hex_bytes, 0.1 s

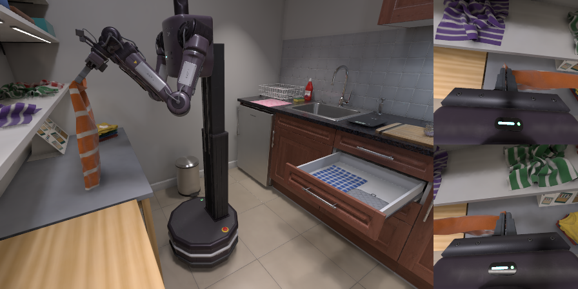R -677 73 1093, -61 70 -37, -49 4 87, 2. L -538 73 845, -63 71 -32, -49 -4 87, 2. Base. Camera 1356, -1 39 92, 100 2 0

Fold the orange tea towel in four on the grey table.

807800812800800800FFF807800812800800800FEC7C38007FF
